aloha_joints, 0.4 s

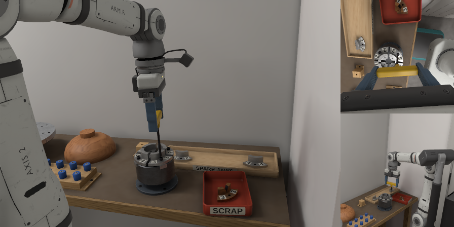R joints 10 -9 113 0 76 69, 396 -59 203, 0 -1 -100, -98 -20 0, 81. Torso joints 396. Camera -198 -310 438, 89 32 -32, 31 -95 -8
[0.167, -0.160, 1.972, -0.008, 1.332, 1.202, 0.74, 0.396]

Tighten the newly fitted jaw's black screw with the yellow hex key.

[0.173, -0.166, 1.978, -0.001, 1.332, 0.225, 0.65, 0.396]
